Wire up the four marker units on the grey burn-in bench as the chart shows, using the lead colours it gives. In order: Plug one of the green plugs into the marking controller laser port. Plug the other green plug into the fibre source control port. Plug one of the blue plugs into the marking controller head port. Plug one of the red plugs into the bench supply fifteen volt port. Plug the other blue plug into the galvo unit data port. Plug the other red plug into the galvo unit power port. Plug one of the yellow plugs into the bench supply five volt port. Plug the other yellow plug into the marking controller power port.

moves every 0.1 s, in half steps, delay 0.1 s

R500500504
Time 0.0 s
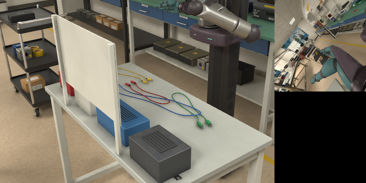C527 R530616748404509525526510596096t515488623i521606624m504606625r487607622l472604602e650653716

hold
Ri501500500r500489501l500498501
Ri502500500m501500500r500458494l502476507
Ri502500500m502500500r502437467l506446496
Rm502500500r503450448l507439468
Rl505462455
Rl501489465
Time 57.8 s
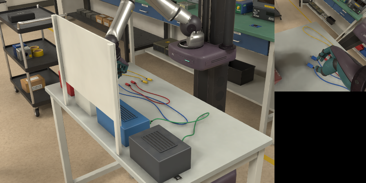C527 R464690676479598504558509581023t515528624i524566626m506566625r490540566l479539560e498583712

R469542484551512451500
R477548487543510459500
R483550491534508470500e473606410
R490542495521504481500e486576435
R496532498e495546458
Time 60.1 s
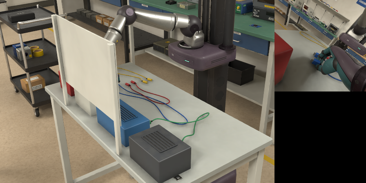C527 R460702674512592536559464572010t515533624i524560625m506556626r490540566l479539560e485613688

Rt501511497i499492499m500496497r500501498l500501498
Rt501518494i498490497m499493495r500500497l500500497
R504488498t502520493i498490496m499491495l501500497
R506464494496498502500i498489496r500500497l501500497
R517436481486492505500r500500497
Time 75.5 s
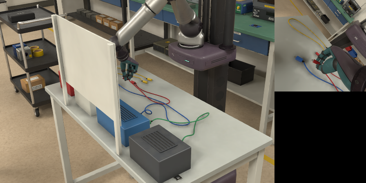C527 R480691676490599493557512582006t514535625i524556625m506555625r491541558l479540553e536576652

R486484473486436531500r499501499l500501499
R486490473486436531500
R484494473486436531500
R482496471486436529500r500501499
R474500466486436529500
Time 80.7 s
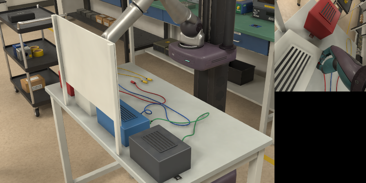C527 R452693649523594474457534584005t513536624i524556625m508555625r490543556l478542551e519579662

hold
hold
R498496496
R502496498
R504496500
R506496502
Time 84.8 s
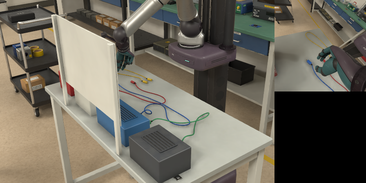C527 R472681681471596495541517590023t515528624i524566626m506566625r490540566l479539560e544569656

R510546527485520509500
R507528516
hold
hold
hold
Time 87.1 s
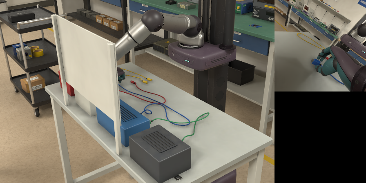C527 R466701682511592537558464573022t515529624i524566626m506566625r490540566l479539560e515609643

hold
Rt500496501
Rt500495501
Rt500494501
R500500500t500493501
hold
Rt500502501i500494500m500495500
R500502502
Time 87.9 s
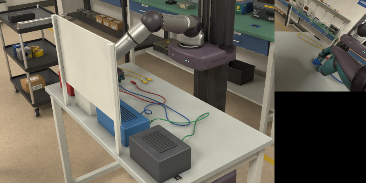C527 R465701682511592537558464573022t515530624i524566626m506566625r490540566l479539560e514609643

Rt500504500i500494500m500495500
Rt499505500i500494500m500495500
Rt499505500i500494500m500495500
Rt500499500i499499499m500495500
Rt500504498i499495498m500498499
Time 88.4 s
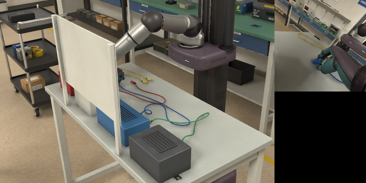C527 R465702682511592537558464573010t515534625i525559627m507559626r490540566l479539560e514609643

Rt501512496i498492497m499495497r500500498l500500498
Rt502519493i498490497m499493496r500500497
Rt501515495i498492497m500495497l501500497
R502494502r500500497
R502484502498500500500r500500497l501501497
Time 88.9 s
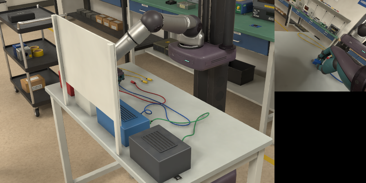C527 R465702682511592537558464573007t515536624i524558626m506557625r490540563l479539557e514610643

R500468504496498502500r500500497
R496446508490496503500
R491430515478490507500m499494498r500500497l500500498
R486420527461482510500
R480424537447474515500
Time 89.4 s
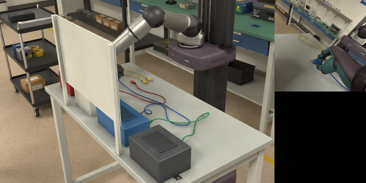C527 R465695682509594532557468576007t514535624i524558625m507558625r490540560l479540554e516603644

R477438543439470516500r500501498l500501498
R475454543435470518500
R475468543435470518500t502515495i499491497m500494497
R473480542435470518500t502517495i498490497m500493497r499501499l500501499
R473486542435468518500t503519493m500492496
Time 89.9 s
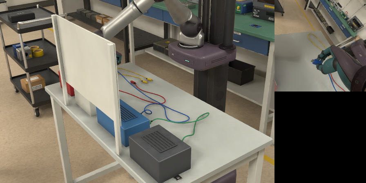C527 R460684688497600493543508590007t514535624i524557625m506558625r491541557l479541551e523577660

R473492542435468520500t503520493i497489496m499491496r499502499
R471494542435470520500i498488496
R471498542435470520500
R469500542435470520500
R465504540435468520500
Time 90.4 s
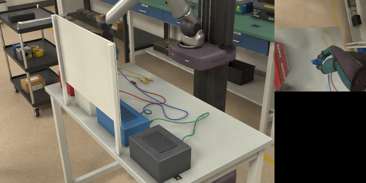C527 R454682694491586449520551583006t514535624i524557626m506557625r490543556l478542551e521565684

R461506540435468520500
R456512537433468520500
R448516535433470520500
R442522530437472518500
R439526522445476515500
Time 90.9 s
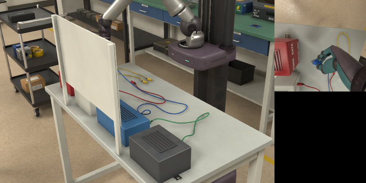C527 R446683700497554416496584555006t514535624i525557626m506557625r490543556l478542551e511569710

R443526513459482512500
R454524505473488508500
R470516500
R486510499
hold
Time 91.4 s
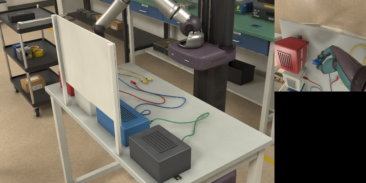C527 R435687703504530405484594529006t514535624i525557626m506557625r490543556l478542551e500582726

hold
hold
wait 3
R504498496
hold
hold
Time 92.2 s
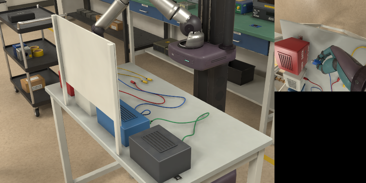C527 R435687703504530405483594529006t514535624i525557626m506557625r490543556l478542551e500583726

hold
R502498500
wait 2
R486508497499488486500
R470520494498474472500
R457530489496462462500
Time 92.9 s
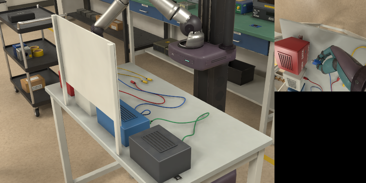C527 R434688702508529405485595528006t514535624i525557626m506557625r490543556l478542551e499584726

R455534489497460458500
R462530492498462462500
R470526492500468468500
R478518493499476476500
R486512495499484484500
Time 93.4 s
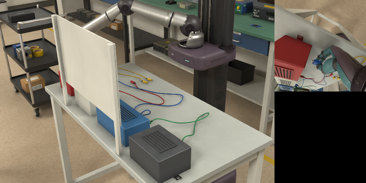C527 R427694700538522410504597525006t514535624i525557626m506557625r490543556l478542551e485610723

hold
hold
hold
hold
hold
hold
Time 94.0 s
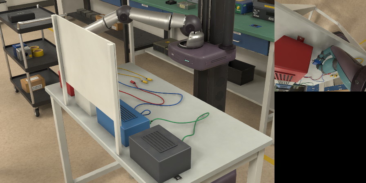C527 R425695700544519412508597525006t514535624i525557626m506557625r490543556l478542551e482621723

R496498494500500498500
R493498490
R489498487
R491498489
R491498491
R491498491
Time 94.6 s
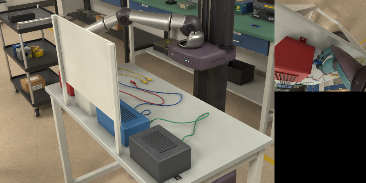C527 R424695699544519412509596525006t514535624i525557626m506557625r490543556l478542551e482624722

hold
R496498496500500500500
hold
hold
hold
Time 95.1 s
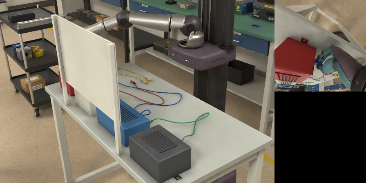C527 R422695698544519412509596525006t513536624i524556626m506557625r490543556l478542551e481627722

hold
R496496494t505529487i496485493m500486493
R491494489t506532485i496483492m500485492
R487494487
R485492485i496483493
R481492483
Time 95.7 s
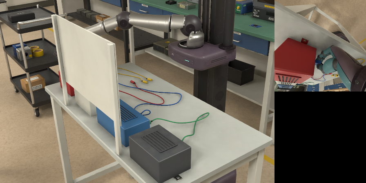C527 R422695698545519412510596526005t513537624i525556626m508558625r490543556l478542551e481629722

R479490481
hold
hold
R496496494
R502494498
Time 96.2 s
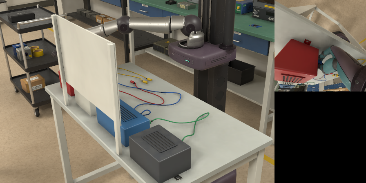C527 R420695696545519413510596526005t508538623i522557626m510560626r490543556l478542551e481635721

R504494498
hold
hold
hold
hold
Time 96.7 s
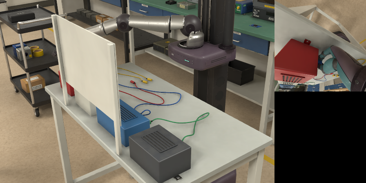C527 R420695696544519412510596525005t508538623i523557626m510560626r490543556l478542551e481632721

R502496498
R504496500
R506498500
R506498502
hold
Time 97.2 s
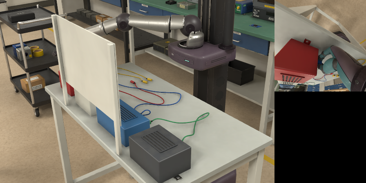C527 R420695697544519412509596525006t509537623i523557626m510560626r490543556l478542551e481631721

hold
R506496500t507524491i498486495m496486494
R506494500502500500500t502508498i500495499m498495499
R506492500510500505500t500499500i500501500m500501500
R504492500517500511500t500497499i499503499m501503499
R502488504527498518500t500496499i500505499m501505499
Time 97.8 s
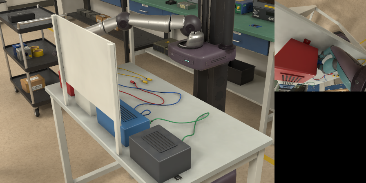C527 R421695697544520412509596526008t510536624i524558627m510561627r490543556l478542551e481629721

R497480516531500524500t503491500i500509499m500507499r500498504l500498504
R495456552528504530500t504493501m498504500r500499504l500499503
R495430582522508539500t504496501i500504500m498501500r500498507l501498506
R511412589521512547500m497498500l501499503
R532408572521514553500i500499500m497498500r500500503l500500502
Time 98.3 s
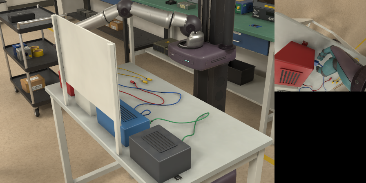C527 R419690703537541417494590542025t513527624i523567625m509568625r490541560l478540554e485609718

R551416545529518554500t501500500m498499500r500500502l500500502
R565426524541524553500r500500502
R570440506551532545500
R572454494558538540500r500500502l500500502
R571466484560540532500
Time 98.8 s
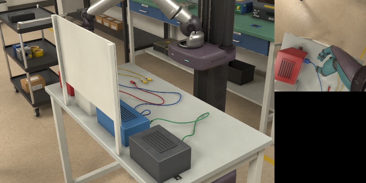C527 R426675713507567426472573563024t515527624i523566625m507566625r490540565l478539558e505574712

R565476478559542526500l501500501
R562484474557542522500e583472359
R560488472555544517500e573496350
R562490470551544515500e570518340
R574492463547552513500e575536330
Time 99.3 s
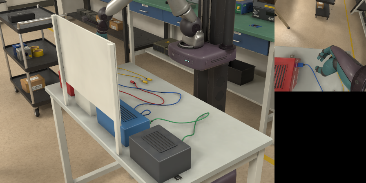C527 R438672711477588459484538591023t515527624i523566625m507566625r490541566l479539560e525562687

R591494456543560511500e580550333
R613498449526568504500
R631506448502572496500
R643518449479572491500
R647530449465570486500
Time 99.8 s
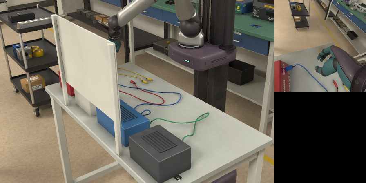C527 R456671703464593492520516597023t515527624i523566625m507566625r490541566l479539560e540568660

R648546447461566484500
R646560447463562484500
R631568452475552486500
R609566459487542489500
R580556469497530492500
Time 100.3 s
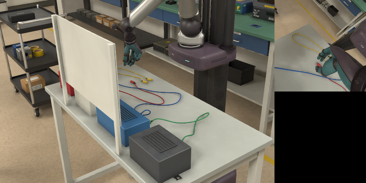C527 R484680692466593486561533573023t515527624i523566625m507566625r490541566l479539560e549563663

R555542479500520494500
R533526490500512496500
hold
hold
hold
